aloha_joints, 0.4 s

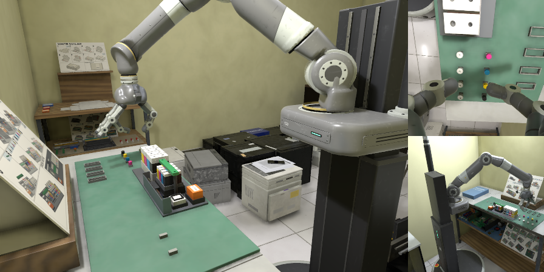R joints 33 44 -6 80 -13 66 -65, 577 -385 135, 0 0 -100, 99 14 0, 42, tips 0 -40 165, 30 125 157, 0 26 160, -30 124 158. Torso joints 777. Camera 650 628 394, -31 -91 -28, -94 33 -3
[0.571, 0.760, -0.102, 1.398, -0.235, 1.156, -1.142, 0.28, 0.000, -0.040, 0.165, 0.030, 0.125, 0.157, 0.000, 0.026, 0.160, -0.030, 0.124, 0.158, 0.777]

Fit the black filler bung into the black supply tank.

[0.593, 0.837, -0.107, 1.278, -0.254, 1.210, -1.175, 0.18, 0.000, -0.028, 0.158, 0.030, 0.124, 0.157, 0.000, 0.022, 0.160, -0.030, 0.125, 0.157, 0.777]
